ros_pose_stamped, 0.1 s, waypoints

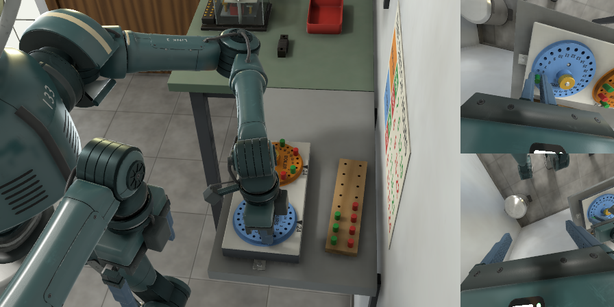R 344 -92 247, 0 0 -100, 0 100 0, 110. L 438 136 57, 6 1 -100, -19 98 0, 12. Base. Camera 653 -405 885, -31 62 -72, 93 36 -9
right_pose: {position: {x: 0.3437, y: -0.0920, z: 0.2470}, orientation: {x: 0.000, y: 1.000, z: 0.000, w: 0.000}}
right_gripper: {position: 0.1100}
left_pose: {position: {x: 0.4380, y: 0.1364, z: 0.0568}, orientation: {x: -0.096, y: 0.995, z: 0.002, w: 0.031}}
left_gripper: {position: 0.0121}
base: {forward: 0.0000, left: 0.0000, turn_left: 0.000}

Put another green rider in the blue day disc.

right_pose: {position: {x: 0.3436, y: -0.0922, z: 0.2470}, orientation: {x: 0.000, y: 1.000, z: 0.000, w: 0.000}}
left_pose: {position: {x: 0.4380, y: 0.1366, z: 0.0569}, orientation: {x: -0.096, y: 0.995, z: 0.002, w: 0.031}}
left_gripper: {position: 0.0169}
base: {forward: 0.0004, left: 0.0001, turn_left: 0.000}
